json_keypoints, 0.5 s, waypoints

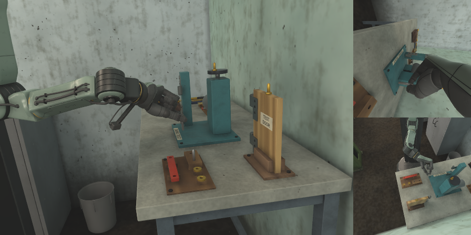R 532 123 116, 80 21 -56, -21 98 7, 0, tips 20 45 148, 22 67 150, 8 53 81, -13 49 72. Camera 627 -657 339, -13 95 -27, 99 11 -8
{"arm": {"points": [436.4, 98.7, 183.4, 534.5, 113.7, 115.1, 530.4, 133.2, 116.5], "thumb": [19.7, 45.2, 148.3], "index": [22.0, 67.2, 149.8], "middle": [8.0, 52.5, 80.9], "ring": [-13.3, 49.4, 71.5]}}

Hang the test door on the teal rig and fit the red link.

{"arm": {"points": [404.4, 221.3, 187.6, 492.2, 268.1, 119.9, 482.0, 285.2, 121.3], "thumb": [20.5, 50.3, 146.8], "index": [22.0, 63.1, 148.9], "middle": [7.9, 52.5, 80.8], "ring": [-13.2, 48.8, 72.0]}}
